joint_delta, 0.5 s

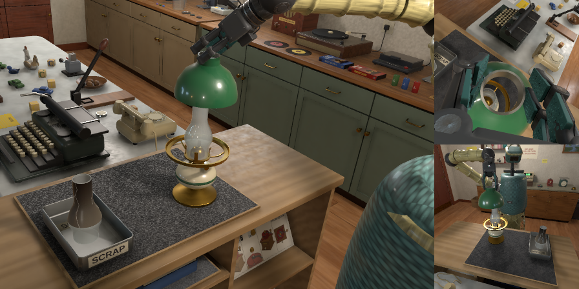R joints 141 40 71 112 94 63 57, 720 -52 443, 69 22 -70, 30 -95 0, 58. Torso joints 496. Camera -55 694 742, 61 -64 -47, -69 -72 8

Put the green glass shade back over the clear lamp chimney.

R474492475550437458560487
